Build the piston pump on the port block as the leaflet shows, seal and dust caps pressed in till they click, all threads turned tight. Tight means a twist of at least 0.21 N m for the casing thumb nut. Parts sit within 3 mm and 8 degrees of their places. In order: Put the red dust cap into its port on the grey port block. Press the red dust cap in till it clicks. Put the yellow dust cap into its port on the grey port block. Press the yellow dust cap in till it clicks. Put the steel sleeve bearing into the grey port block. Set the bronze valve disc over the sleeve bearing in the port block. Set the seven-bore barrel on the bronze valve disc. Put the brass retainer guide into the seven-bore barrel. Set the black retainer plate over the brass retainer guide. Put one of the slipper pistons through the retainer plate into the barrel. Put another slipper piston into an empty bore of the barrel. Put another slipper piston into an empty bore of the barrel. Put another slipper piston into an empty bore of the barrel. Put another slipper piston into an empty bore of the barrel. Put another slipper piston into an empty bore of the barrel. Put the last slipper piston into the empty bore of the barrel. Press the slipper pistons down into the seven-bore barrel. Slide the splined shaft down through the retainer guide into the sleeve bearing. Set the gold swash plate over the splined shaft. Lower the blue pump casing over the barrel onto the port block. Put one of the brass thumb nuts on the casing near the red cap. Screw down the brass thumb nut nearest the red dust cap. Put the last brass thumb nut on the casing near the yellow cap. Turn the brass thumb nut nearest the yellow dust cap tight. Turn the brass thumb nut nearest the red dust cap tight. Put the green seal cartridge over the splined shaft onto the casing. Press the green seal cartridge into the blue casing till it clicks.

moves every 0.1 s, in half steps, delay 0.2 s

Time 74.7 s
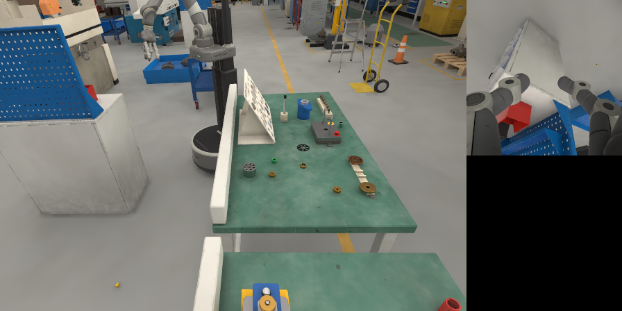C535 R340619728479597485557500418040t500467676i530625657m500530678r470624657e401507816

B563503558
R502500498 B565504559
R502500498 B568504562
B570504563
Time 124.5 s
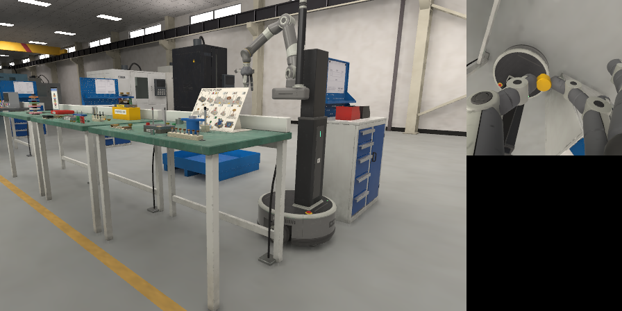C512 R529487881500600500526500597016t500478675i530595676m500518678r470595676e600369833

B490500500
B496500499
B495500496
B489500491
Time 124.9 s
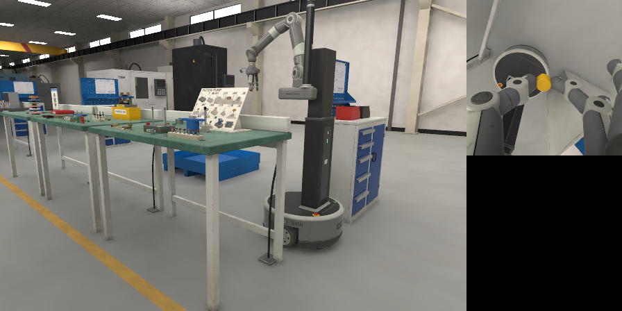C512 R538487874500600500526500596016t500478675i530595676m500518678r470595676e609369826

B483500486
B479500481
Rt500512496m500480492 B474500476
R501500502 B470501471
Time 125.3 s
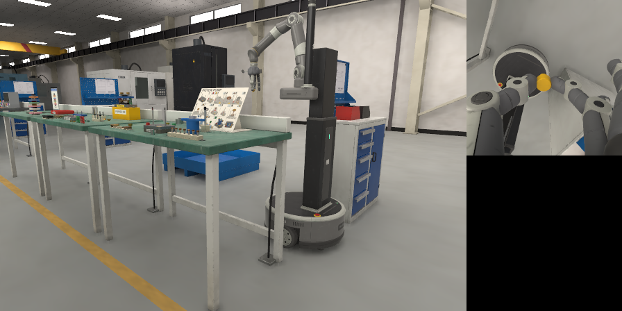C512 R543487874500600500529500596016t500478675i530595676m500518678r470595676e613369824

B465501467
B461501465
B457501462
B454502457
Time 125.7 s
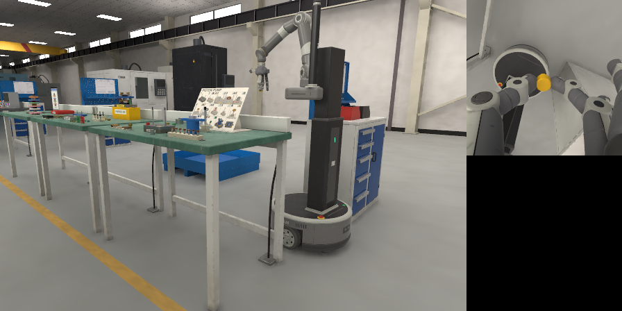C512 R560488873500600500537500593016t500478675i530595676m500517678r470595676e625369817

B450502454
B446502452
B443503449
R502498499 B440503446
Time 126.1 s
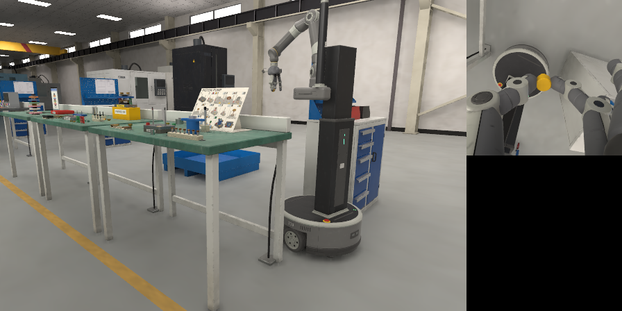C512 R585488868500600500548500588016t500478675i530595676m500517678r470595676e643369804

B437503445
B435504443
B433504439
B430504439
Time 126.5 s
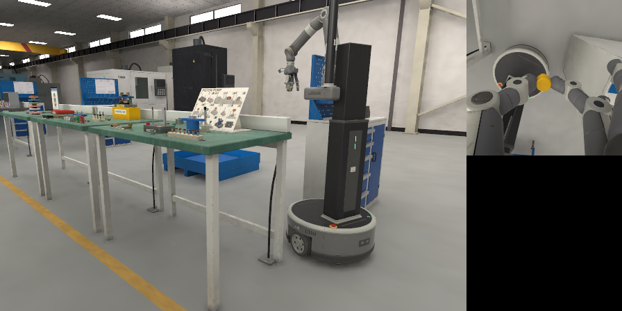C512 R617487856500600500561500579016t500478675i530595676m500517678r470595676e664369784

B429504439
B428505437
B427505436
B426505436
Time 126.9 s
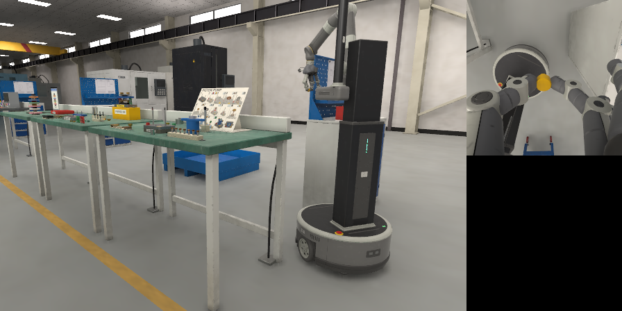C512 R651487836500600500575500566016t500478675i530595676m500517678r470595676e683369756

B426505436
B426505436
B426505437
B427505437
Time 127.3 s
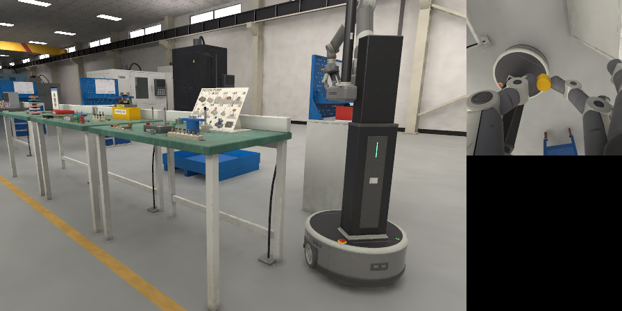C512 R682487809500600500587500549016t500478675i530595676m500517678r470595676e697369724

B428505438
B429505439
B430504441
B432504443
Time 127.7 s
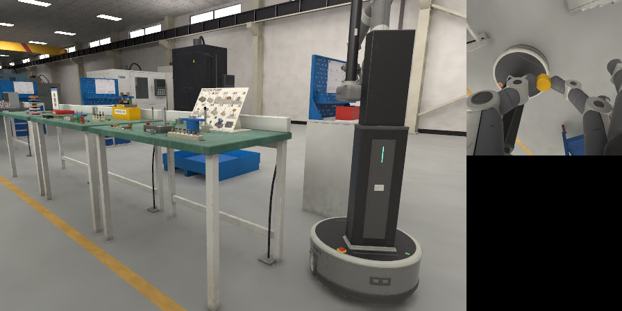C512 R707487775500600500595500531016t500478675i530595676m500517678r470595676e705369689

B435504443
B437504444
B440504448
B443504451
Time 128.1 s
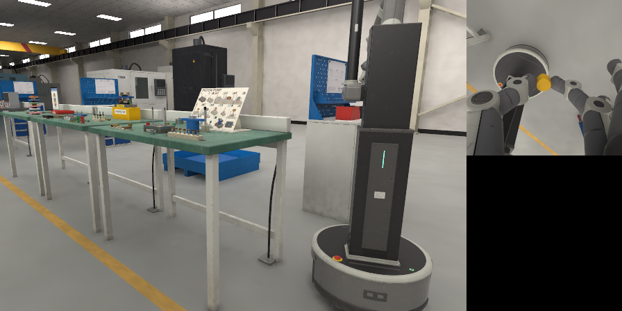C512 R724487740500600500599500513016t500478675i530595676m500517678r470595676e706369656

B446503454
B449503458
B452502461
R498500501 B456502465
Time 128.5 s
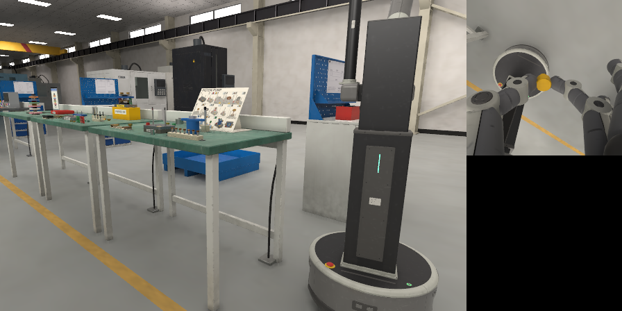C512 R733487709500600500600500497016t500478675i530595676m500517678r470595676e702369629

B461502468
B465502472
B469501478
B473501482
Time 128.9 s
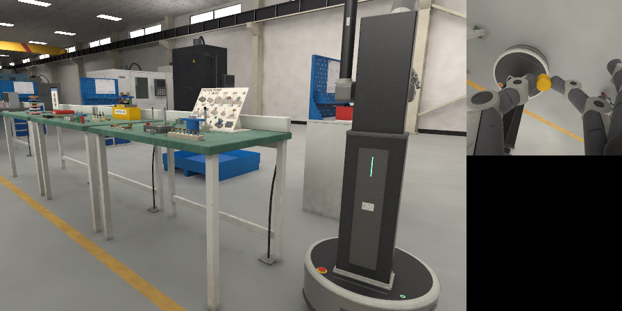C512 R736487683500600500599500484016t500478675i530595676m500517678r470595676e696369608

R498500501 B478501485
B483501489
B488500492
B492500495
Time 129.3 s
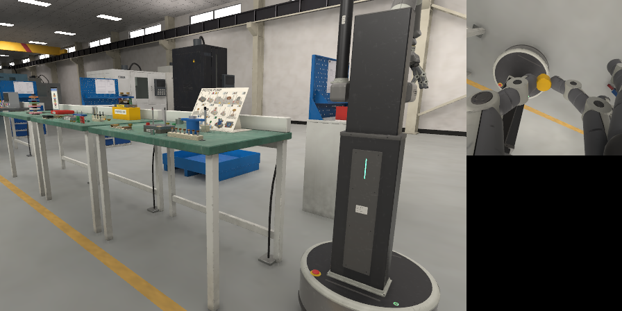C512 R736487668500600500597500477016t500478675i530595676m500517678r470595676e690369596

hold
B496500498
Rm500479491 B490500497
B481500498
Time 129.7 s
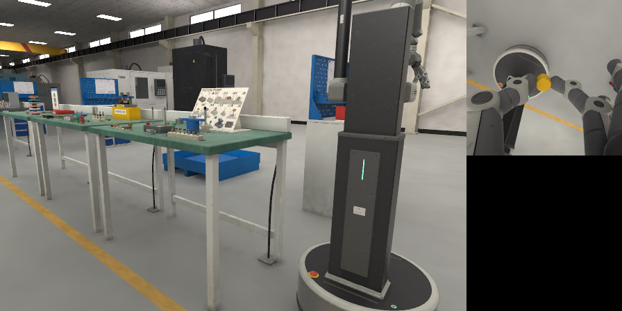C512 R735487664500600500597500476016t500478675i530595676m500517678r470595676e688369592

B473500501
B466500504
B459500504
B452500504
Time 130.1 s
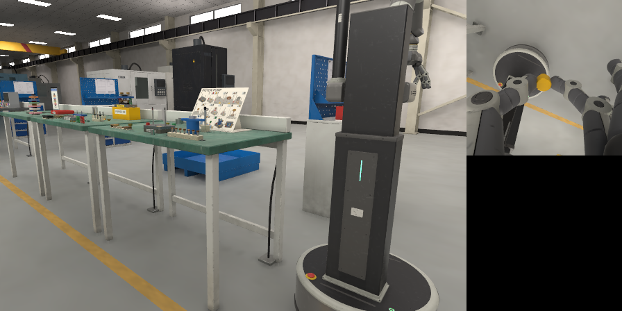C512 R732487657500600500597500475016t500478675i530595676m500517678r470595676e684369586

B446500503
B442499503
B438499503
B434499501
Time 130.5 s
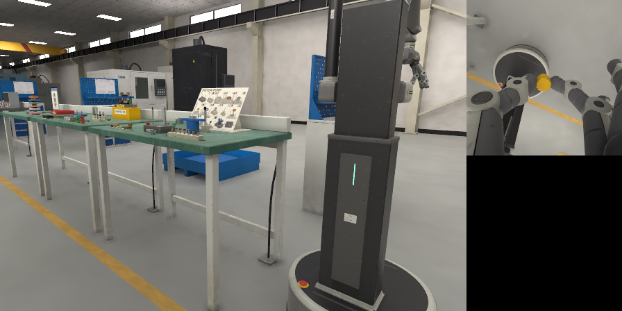C512 R719487641500600500597500474016t500478675i530595676m500517678r470595676e671369570

B431499500
B431499499
B430499498
B430500498
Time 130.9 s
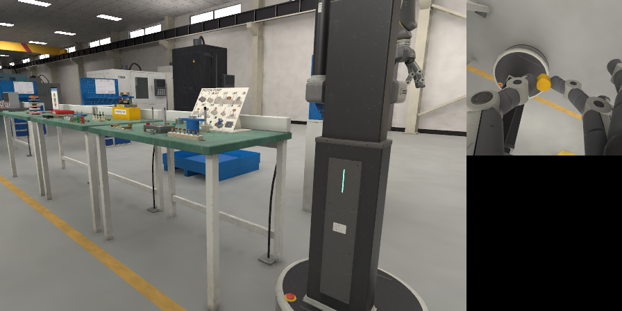C512 R700487620500600500597500475016t500478675i530595676m500517678r470595676e652369548

B432500498
B435500499
B438500499
B443500498
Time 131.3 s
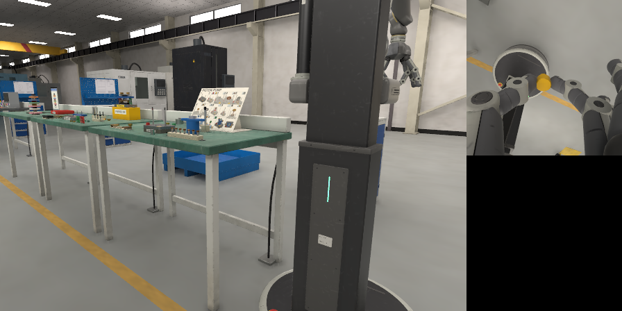C512 R681487596500600500597500474016t500478675i530595676m500517678r470595676e632369525

B448500498
B453500499
B459500499
B466500499
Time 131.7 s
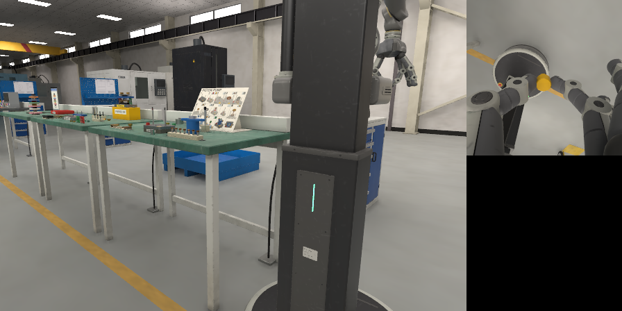C512 R664487576500600500597500474016t500478675i530595676m500517678r470595676e616369505

B474500499
B483500500
B491500500
B496500498
